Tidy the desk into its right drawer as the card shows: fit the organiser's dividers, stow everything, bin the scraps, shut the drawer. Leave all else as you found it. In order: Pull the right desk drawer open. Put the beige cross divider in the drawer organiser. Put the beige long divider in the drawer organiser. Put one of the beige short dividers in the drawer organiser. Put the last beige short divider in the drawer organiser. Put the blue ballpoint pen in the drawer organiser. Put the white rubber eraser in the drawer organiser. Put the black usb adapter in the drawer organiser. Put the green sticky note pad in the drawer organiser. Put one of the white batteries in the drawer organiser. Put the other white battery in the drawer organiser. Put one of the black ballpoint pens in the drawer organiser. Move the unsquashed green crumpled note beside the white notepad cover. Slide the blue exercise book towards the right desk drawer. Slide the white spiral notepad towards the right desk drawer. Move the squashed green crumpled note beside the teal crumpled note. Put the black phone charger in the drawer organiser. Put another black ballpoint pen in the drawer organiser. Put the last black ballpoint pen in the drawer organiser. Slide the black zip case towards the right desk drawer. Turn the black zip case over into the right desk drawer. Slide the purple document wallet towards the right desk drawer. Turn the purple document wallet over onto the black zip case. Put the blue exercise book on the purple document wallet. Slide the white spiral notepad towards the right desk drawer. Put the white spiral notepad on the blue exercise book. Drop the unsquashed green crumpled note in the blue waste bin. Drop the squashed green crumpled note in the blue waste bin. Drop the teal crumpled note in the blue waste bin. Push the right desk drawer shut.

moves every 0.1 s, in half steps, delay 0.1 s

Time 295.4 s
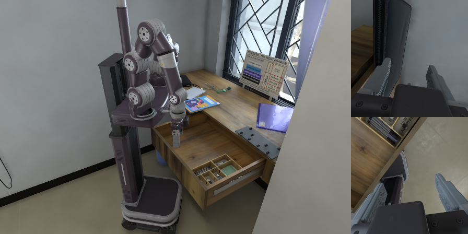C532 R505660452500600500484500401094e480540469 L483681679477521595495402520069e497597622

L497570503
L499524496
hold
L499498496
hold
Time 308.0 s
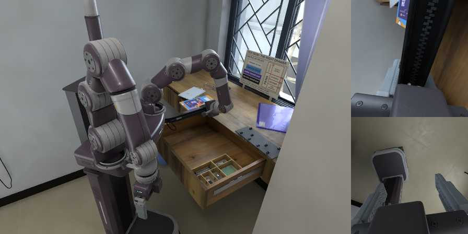C532 R479660365500600500467500406094e457540386 L545672541456553573527585454036e543578496

L497576497
L493586505502500502500
L492588506
L490582508
L487574513
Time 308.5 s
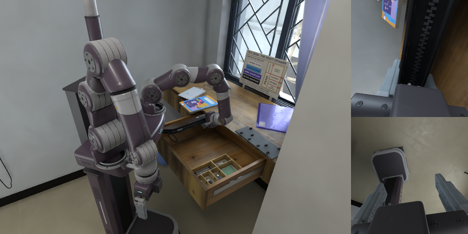C532 R479660365500600500467500406094e457540386 L545692541453552571527585455036e549597496

L486566517
L485560519
L486550515
L490540510498500500540
L495526505
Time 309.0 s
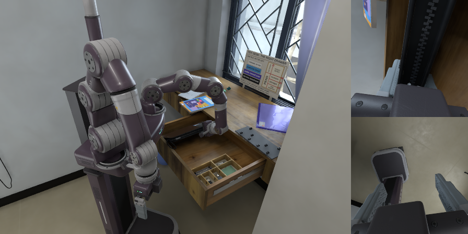C532 R479660365500600500467500406094e457540386 L542711545454552571527585455036e550614500

L496518499500500500540
L499518494500500500518
L502530490
L507542489
L505550487
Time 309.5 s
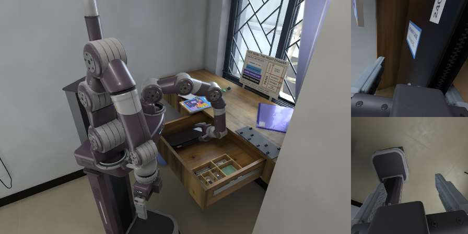C532 R479660365500600500467500406094e457540386 L542718545454553571527585455091e550621500

L508538483497502497500
L509518479491502494503
L512502476487502493500
L512498476487500493500
L512500476487500493500
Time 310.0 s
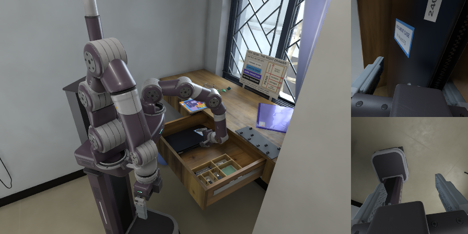C532 R479660365500600500467500406094e457540386 L544726540456557569529582451094e550627497

L514502476487500493500
L514502474487500493500
L514500474487498493500
L512502476487500493500
L512502476487500493500
